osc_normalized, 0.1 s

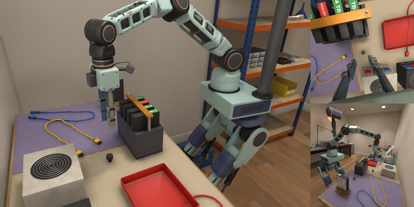R 614 186 176, 0 -1 -100, -23 97 -1, 45. Base. Camera 695 875 569, -30 -84 -44, -94 33 1

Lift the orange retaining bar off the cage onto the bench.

[-0.063, -0.037, 0.087, 0.000, -0.001, -0.305, 0.35, 0.000, 0.000, 0.000]
